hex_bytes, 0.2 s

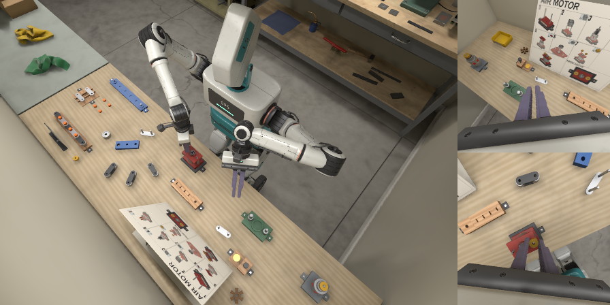R -163 1044 597, 0 100 -1, -18 1 98, 24. L 60 928 330, -5 82 -57, -100 0 10, 9. Base. Camera 1151, 3 88 48, 100 -3 0

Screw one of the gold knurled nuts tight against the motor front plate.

80C7FE8028047EFD22D90800800800800800800EC9800800800
